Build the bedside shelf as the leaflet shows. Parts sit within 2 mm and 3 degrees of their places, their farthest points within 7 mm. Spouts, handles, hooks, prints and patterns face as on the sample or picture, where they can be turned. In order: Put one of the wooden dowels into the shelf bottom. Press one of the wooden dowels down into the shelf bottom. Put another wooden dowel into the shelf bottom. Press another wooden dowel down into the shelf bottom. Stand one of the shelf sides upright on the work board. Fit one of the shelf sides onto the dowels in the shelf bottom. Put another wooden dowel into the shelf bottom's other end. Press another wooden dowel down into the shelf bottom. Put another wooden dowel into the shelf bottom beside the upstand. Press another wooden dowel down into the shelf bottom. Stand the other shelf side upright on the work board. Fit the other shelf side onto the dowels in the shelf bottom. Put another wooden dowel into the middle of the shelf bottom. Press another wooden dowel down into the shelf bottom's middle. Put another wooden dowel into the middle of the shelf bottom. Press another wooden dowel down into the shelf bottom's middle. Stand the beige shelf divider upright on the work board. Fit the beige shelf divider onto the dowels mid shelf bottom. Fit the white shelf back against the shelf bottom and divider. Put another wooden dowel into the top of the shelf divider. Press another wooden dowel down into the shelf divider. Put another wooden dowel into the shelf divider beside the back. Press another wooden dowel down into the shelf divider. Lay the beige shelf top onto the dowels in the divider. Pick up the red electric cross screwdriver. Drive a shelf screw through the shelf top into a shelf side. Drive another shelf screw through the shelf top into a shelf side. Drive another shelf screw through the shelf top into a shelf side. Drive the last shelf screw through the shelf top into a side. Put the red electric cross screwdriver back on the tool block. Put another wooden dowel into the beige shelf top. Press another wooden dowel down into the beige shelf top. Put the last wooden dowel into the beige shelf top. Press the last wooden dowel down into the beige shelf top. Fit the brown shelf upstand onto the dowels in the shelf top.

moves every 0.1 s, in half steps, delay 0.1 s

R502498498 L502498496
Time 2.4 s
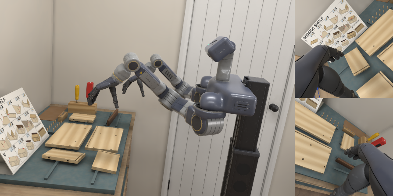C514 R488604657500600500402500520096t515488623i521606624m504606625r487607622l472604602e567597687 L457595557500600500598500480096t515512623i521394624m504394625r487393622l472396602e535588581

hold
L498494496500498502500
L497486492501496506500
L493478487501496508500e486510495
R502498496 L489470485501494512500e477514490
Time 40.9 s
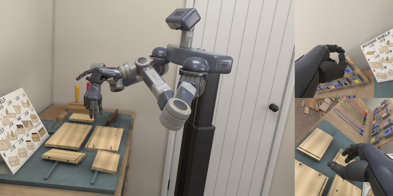C514 R442617591500600500497500400035t559555613i527609621m507602630r489546598l476539575e461597685 L445573536446582483578557525000t533422595i529390621m505460564r490462559l478463554e529577489

Rt491539468i500522483r495581492l484577501
Rt490518485l487548482
Rt495503499i497496504m499497502r500507494l496516487
Rt498487509i491465524m499466519r501482511l499497502
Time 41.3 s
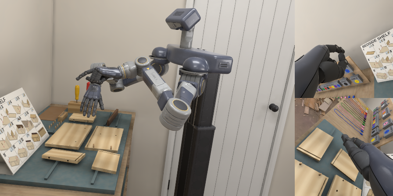C514 R442617591500600500497500400029t559602575i527641600m505651605r482639604l461620588e461597685 L445573536446582483578557525000t533422595i529390621m505460564r490462559l478463554e529577489

Rt490473513i490432528m499415511r504436514l504466517
Rt479461509i494421517m502402470r507407483l513429503
Rt467455496i499440503m503431450r506425451l516427472
Rt474467493i502468496r504464454l509454459
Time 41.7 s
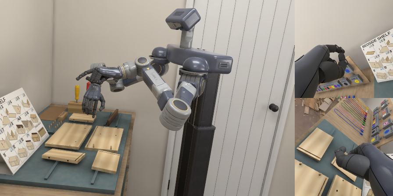C514 R442617591500600500497500400000t543571589i516568628m505553602r487557607l473567601e461597685 L445573536446582483578557525000t533422595i529390621m505460564r490462559l478463554e529577489

Rt484481493i501488497l505487470
Rt494494498i500496499r500499493l503499488
Rt498498499r500500495l501500495
R500500500500502500500i500499500 L502504504502498500500
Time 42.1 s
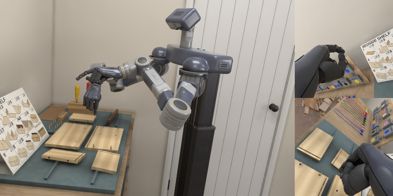C514 R442617591500600500497500400000t522546581i517549625m506544575r490540569l477539562e461597685 L445573536446582483578557525000t533422595i529390621m505460564r490462559l478463554e529577489

R496504500500504500500t499499499 L503510508506496499500
R488510497498510498500 L503522514513492495500
R481514494498514498500 L502532518519486494500
R473518491498520498500 L500542524523482492500
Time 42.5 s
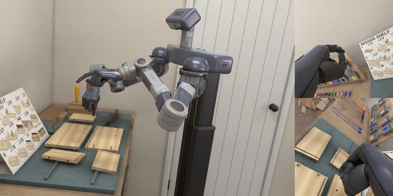C514 R440619590501600499491499400000t521544580i517548625m506544575r490540566l478539560e461598684 L445577539448584486578553532000t533422595i529390621m505460564r490462559l478463554e527579490

R467522489496524498500 L499548530527480491500
R463526486496528496500 L501552530529480491500e465528531
R463528486496528496500 L503552530529480491500
R463528486494528497500 L503552530527480491500
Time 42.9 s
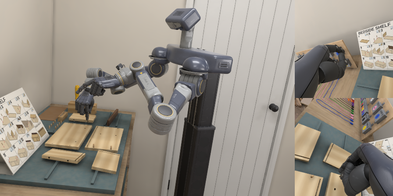C514 R433624587504600497473498404000t521544580i517548625m506544575r490540566l478539560e462600682 L445588545455589497575539554000t533422595i529390621m505460564r490462559l478463554e519585496

R461526488494528497500 L503554530527480491500
R461526488496530496500 L501554530529480491500
R461526486496530496500 L501554530529480491500e489538531
R461528486496528498500 L501552528529480491500e493536529
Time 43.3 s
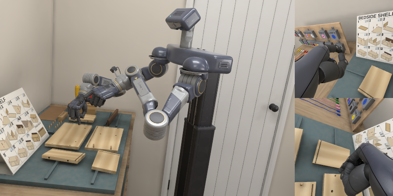C514 R424631584506600492453496412000t521544580i517548625m506544575r490540566l478539560e463604679 L445600552461591510567521571000t533422595i529390621m505460564r490462559l478463554e514594503

R463528486494528497500 L503552528529480491500e497540532
R463526486494528497500 L503554528529478491500e501542532
R463526486496528496500 L503554528529480491500
R461528486496530496500 L501554528529480491500
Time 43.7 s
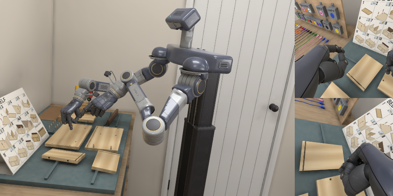C514 R415637580507599488435495424000t521544580i517548625m506544575r490540566l478539560e463606675 L445612559464590525555499583000t533422595i529390621m505460564r490462559l478463554e514603510

R461528486496530498500e494502475 L501554530529480491500
R461526486496528498500e494498475 L503554530529480491500
R461526486496528498500e495500471 L505554529527480491500
R463526486494528495500e495502467 L503554528527480491500
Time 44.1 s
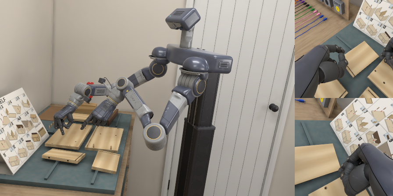C514 R406643577507598483420496440000t521544580i517548625m506544575r490540566l478539560e462606670 L445624566466585539541477588000t533422595i529390621m505460564r490462559l478463554e516612517

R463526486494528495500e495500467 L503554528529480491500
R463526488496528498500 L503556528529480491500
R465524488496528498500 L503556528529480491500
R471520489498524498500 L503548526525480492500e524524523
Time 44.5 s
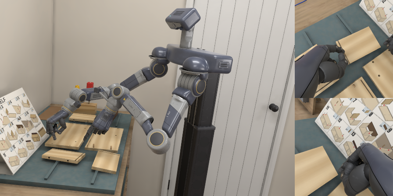C514 R397649574507597479409497459000t521544580i517548625m506544575r490540566l478539560e461606663 L445636572464578551525455586000t533422595i529390621m505460564r490462559l478463554e521620524

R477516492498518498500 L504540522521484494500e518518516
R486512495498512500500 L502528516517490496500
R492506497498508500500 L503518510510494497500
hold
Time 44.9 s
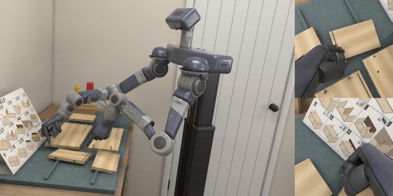C514 R392653572506597476405498470000t521544580i517548625m506544575r490540566l478539560e460606657 L445644577462571559514442580000t533422595i529390621m505460564r490462559l478463554e526625528

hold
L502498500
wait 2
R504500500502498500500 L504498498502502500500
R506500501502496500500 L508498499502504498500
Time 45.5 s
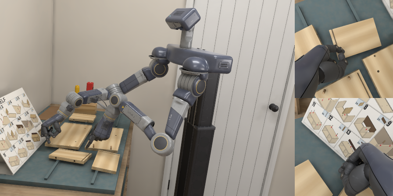C514 R392653572506597476404498471000t521544580i517548625m506544575r490540566l478539560e460606657 L445645577462571559514441580000t533422595i529390621m505460564r490462559l478463554e526625529

R512498503502490500500 L514496497502510496500
R516498506504484498500 L521496494505518494500
R521498506506480497500 L527496493507524493500
R524498504506478497500 L531494491507526493500
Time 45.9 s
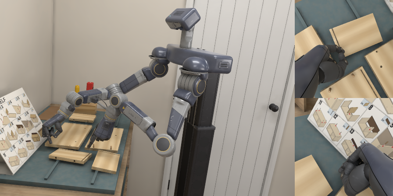C514 R395653572508597479407500463000t521544580i517548625m506544575r490540566l478539560e460606658 L449644576470570565520438576000t533422595i529390621m505460564r490462559l478463554e529626528

R522498504506478499500 L531494491507524493500
R518498504506482499500 L525496492507522493500e508494485
R514498503504488498500 L519498496505516494500
R510500503502492498500 L512498497502508496500
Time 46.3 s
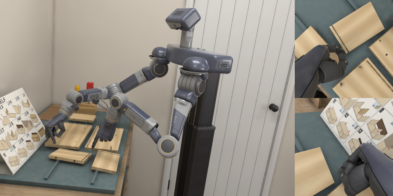C514 R399653573512598485414503450000t521544580i517548625m506544575r490540566l478539560e460605659 L455643575486568572529433569000t533422595i529390621m505460564r490462559l478463554e532626525

L506498501500504498500
hold
hold
hold
R502510500 L502510500
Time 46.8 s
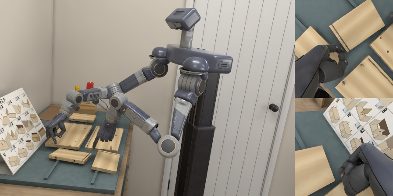C514 R399653574513598486415504448000t521544580i517548625m506544575r490540566l478539560e460605659 L456643575489568573530433568000t533422595i529390621m505460564r490462559l478463554e532626525

R504522500 L502522500
R504534500 L502534500
R504538500 L502538500
R504530500e503502494 L502532500
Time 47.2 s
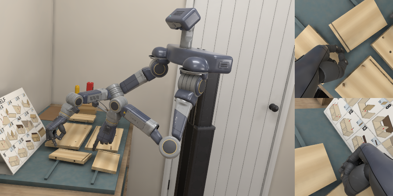C514 R399658573513598486415504448000t521544580i517548625m506544575r490540566l478539560e461606659 L456647575489568573530433568000t533422595i529390621m505460564r490462559l478463554e535627526

R506518501e500500498 L500522502
R510508499 L496512502
R516504498 L492504503
R516500500 L490500503
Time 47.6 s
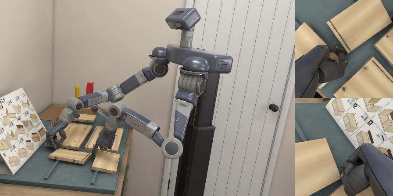C514 R401663573513598486415504448000t521544580i517548625m506544575r490540566l478539560e462607658 L455653575489568573530433568000t533422595i529390621m505460564r490462559l478463554e537628528

R514498499 L492498503
R512500499 L494498501
hold
hold
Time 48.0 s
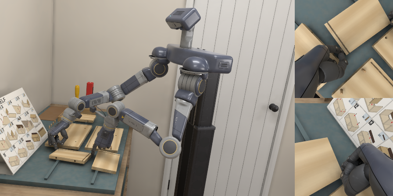C514 R402663573513598486415504448000t521544580i516553626m506544575r490540566l478539560e463608659 L454653575489568572529433568000t533422595i526392622m505460564r490462559l478463554e535628527

R506500497 Li504498499
Ri501494498 Li505497499
R506494499i501493498 L498492502
R508486499 L500484502i506497498
R506468499 L500468502i506498498e483488486
R506454499i502491497 L500452502i507498498e476484481
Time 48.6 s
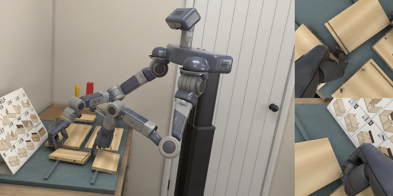C514 R402662573513598486415504448000t521544580i516554626m506544575r490540566l478539560e463608660 L453652575489568572529432568000t533422595i526390622m505460564r490462559l478463554e534627527

R508446497i502490497 L498442502i507499499e472482483
R508444499i502490497 L498440502i508498499e469480485
R506442499502498500500 L498442502502502504500e471480485
R508448497504498498500i502488496 L498446500504502502500i508499500
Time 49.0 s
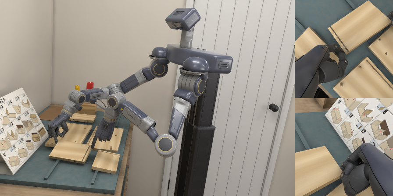C514 R402651573513598486415504448000t521544580i517553626m506544575r490540566l478539560e460605661 L454641575489568572528432568000t533422595i527389620m505460564r490462559l478463554e529624524

R509460493511498495500i502487495 L496454496512502501500i508501500
R509474491519500494500i502486495 L495466491522502502500
R509484491525500494500 L495476485526502501500i509501500
R511490491529498495500i502486495 L495482485528502499500i509500500
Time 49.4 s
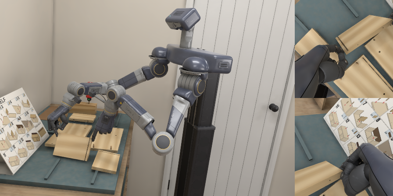C514 R402643573514599494415509449000t521544580i517551625m506544575r490540566l478539560e456599658 L453632574490562578527427562000t533422595i527390621m505460564r490462559l478463554e526622522

R511492491531498495500 L493484485530502499500
R509492491529498493500 L493484485530502501500i509500500
R511492491527498493500 L493484487530502503500i510499499
R511492491525498494500i502490496 L493486487526502503500
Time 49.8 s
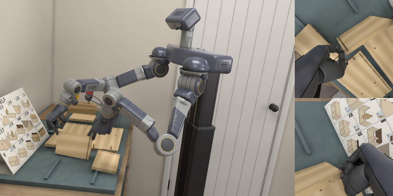C514 R402641573518597516415523452000t521544580i517548624m506544575r490540566l478539560e453591647 L453629571492545589523414546000t533422595i527391622m505460564r490462559l478463554e529623522

R513498493517500496500 L495492491518502504500i511499498
R513502493508500497500 L494500497510502505500
R512506497 L494502501
R512506497i501490496 L496502504i511499499
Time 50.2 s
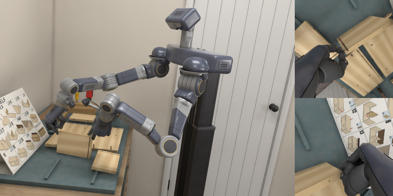C514 R402641573520594528416531456000t521544580i518548625m506544575r490540566l478539560e453586638 L453628569493533594522408534000t533422595i527390621m505460564r490462559l478463554e531624523

L496502504501500506500i511499499
hold
Li511496498
Li511495497
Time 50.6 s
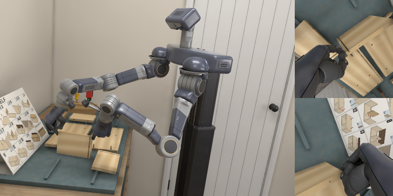C514 R402642573520594529416531456000t521544580i517548625m506544575r490540566l478539560e453586638 L453628570493532594522408533000t533422595i528394623m505460564r490462559l478463554e531625524

R513500495i502491496 Li511494497
R513500493 L494498499
R513502491 L494500495i511493496
R512502485 L493500489i511492496
R512502481 L491500487
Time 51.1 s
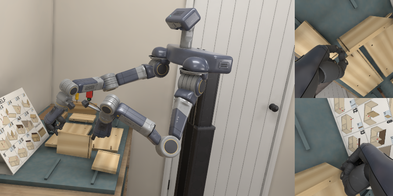C514 R401642572520594529416531456000t521544580i518548625m506544575r490540566l478539560e454586638 L453629569493532594522408533000t533422595i529394623m505460564r490462559l478463554e532625523

R512502481 L491500487i511490495
R512502485i501491496 L493498491
Li511492495
R515500493
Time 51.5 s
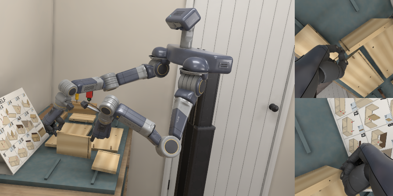C514 R401642570520594529416531456000t521544580i517548624m506544575r490540566l478539560e454585634 L453629566493532594521408533000t533422595i529391622m505460564r490462559l478463554e532624523

Ri501492497 Li510493496
hold
Ri501493497
R513502495
R508502497 L498500502
R506502497i501493497 L502500502e506500497
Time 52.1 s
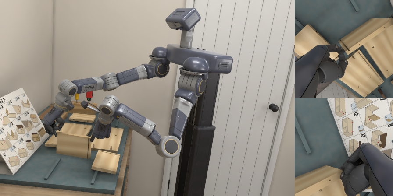C514 R401642570520594529416531456000t521544580i517549625m506544575r490540566l478539560e454585634 L453629566492533594522408533000t533422595i529389621m505460564r490462559l478463554e532624523

R504500498 L504498502
R502500500 L508498501i508494497
R498500500 L510498499
R496498502 L512492499i506497498
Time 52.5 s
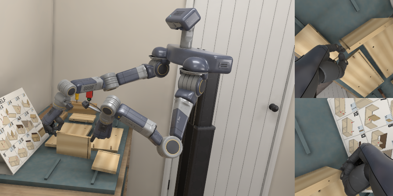C514 R400642570520594529416532456000t521544580i517546624m506544575r490540566l478539560e454585633 L454629566492532594523408533000t533422595i534387620m505460564r490462559l478463554e533625522

R492496503i500499499 L512482501i501500500
R491486505i499501500 L510466503i498502501
R495472508i499504501 L504452502i494505502
R500458518i499505502e488482519 L502450502i493504502
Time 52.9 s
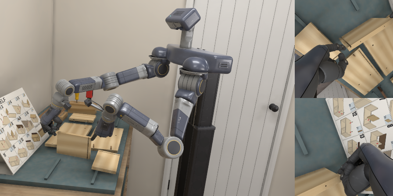C514 R398641570521594529416532456000t521543580i518544623m506544575r490540566l478539560e455583632 L456625566492532594524409533000t533422595i537385619m505460564r490462559l478463554e533624522

R505452527 L502456502i494504502
R509454535i500502501 L502474502i496502501
R509462535
R506480523 L502498502
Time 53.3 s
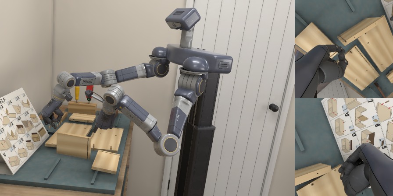C514 R398632574520594528416532455000t521544580i517548625m506544575r490540566l478539560e452581639 L456616566492532594524409533000t533422595i530390621m505460564r490462559l478463554e529621519

R503494508
hold
hold
hold
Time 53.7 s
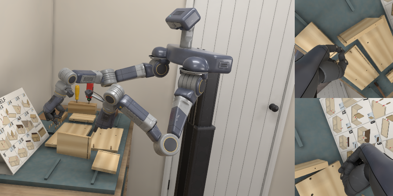C514 R399630577520594528416532456000t521544580i518548625m506544575r490540566l478539560e451581642 L456616566492532594524409533000t533422595i529390621m505460564r490462559l478463554e529621519

hold
Lt500507508i499500501m500501504
Lt497523521i497502502m500501522r500500501
Lt491558531i496506503m500474552r500499503l500500501
